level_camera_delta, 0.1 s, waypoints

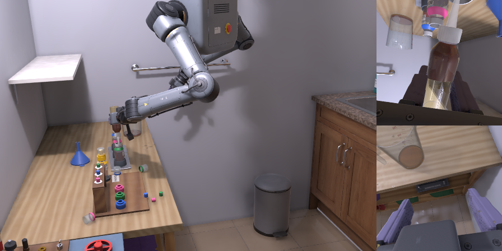R -141 544 2161, -64 77 -10, -15 0 99, 94. L -344 508 1653, -45 35 82, -89 -6 -45, 38. Base. Camera 717, -1 31 95, 100 3 0

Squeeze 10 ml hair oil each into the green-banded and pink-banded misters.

R499500499499501500500 L500500500500500500492 B500500500
